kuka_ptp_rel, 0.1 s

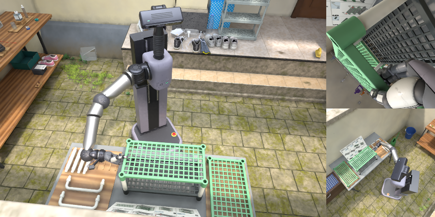R joints 90 68 54 46 22 -89 65, 524 -388 214, 38 76 53, 24 48 -85, 6, tips 13 40 102, 19 58 105, 6 60 104, -8 36 47. Torso joints 689. Base. Camera 1104 -473 1196, -61 29 -74, 42 91 2

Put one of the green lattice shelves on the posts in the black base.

PTP_REL {A1 -0.21, A2 -0.15, A3 0.02, A4 -0.25, A5 0.14, A6 -0.11, A7 -0.06}
GRIP(0.0)
SET_thumb({thumb_x -1.0, thumb_y -8.5, thumb_z 4.5})
SET_index({index_x 0.5, index_y 4.0, index_z 1.0})
SET_middle({middle_x 0.0, middle_y 3.9, middle_z 1.0})
